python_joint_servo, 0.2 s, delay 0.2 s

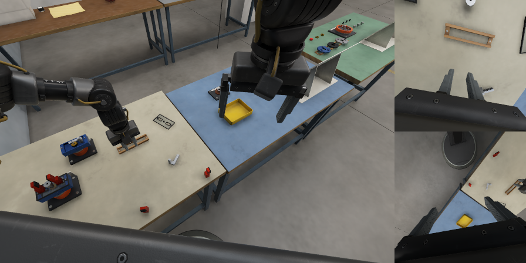R joints 151 8 -123 123 -38 40 -154, 379 -75 493, 0 0 -100, 0 100 0, 110. L joints 86 44 -118 99 -60 -8 4, 482 342 119, 0 1 -100, 64 -77 0, 30. Torso joints 876. Camera 123 9 762, 59 7 -81, 12 -99 0
right.servo_j([2.630, 0.136, -2.149, 2.142, -0.662, 0.690, -2.694])
right.gripper.move(0.110)
left.servo_j([1.499, 0.760, -2.066, 1.735, -1.042, -0.142, 0.072])
left.gripper.move(0.030)
torso.move(0.876)

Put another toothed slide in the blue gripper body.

right.servo_j([2.630, 0.138, -2.150, 2.143, -0.662, 0.688, -2.695])
left.servo_j([1.480, 0.536, -2.085, 1.774, -1.031, -0.189, -0.267])
